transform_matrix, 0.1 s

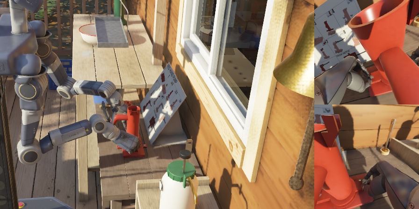R 501 -115 52, 31 47 -82, 84 -54 1, 4, tips 15 33 124, 16 59 126, 6 45 63, -10 43 56, -22 42 51. L 504 34 54, 0 -19 -98, -99 -14 3, 4, tips 15 -34 124, 16 -60 125, 7 -45 62, -10 -43 56, -22 -42 51. Base. Camera 243 -1718 1132, 19 86 -47, 98 -18 6
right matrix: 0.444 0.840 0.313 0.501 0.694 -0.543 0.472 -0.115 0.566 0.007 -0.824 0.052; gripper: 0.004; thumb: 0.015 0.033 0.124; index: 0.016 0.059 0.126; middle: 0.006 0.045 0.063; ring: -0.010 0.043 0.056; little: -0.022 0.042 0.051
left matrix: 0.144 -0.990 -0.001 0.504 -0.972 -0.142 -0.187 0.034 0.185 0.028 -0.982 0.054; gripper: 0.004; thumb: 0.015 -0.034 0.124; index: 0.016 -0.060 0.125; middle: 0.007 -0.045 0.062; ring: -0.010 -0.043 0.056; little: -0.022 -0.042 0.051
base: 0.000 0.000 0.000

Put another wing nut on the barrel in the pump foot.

right matrix: 0.444 0.842 0.307 0.499 0.698 -0.539 0.471 -0.114 0.562 0.005 -0.827 0.050; gripper: 0.000; thumb: 0.015 0.037 0.123; index: 0.016 0.054 0.124; little: -0.021 0.041 0.051
left matrix: 0.145 -0.989 -0.002 0.502 -0.972 -0.142 -0.189 0.033 0.187 0.029 -0.982 0.053; gripper: 0.000; thumb: 0.016 -0.037 0.123; index: 0.016 -0.057 0.124; middle: 0.007 -0.045 0.063
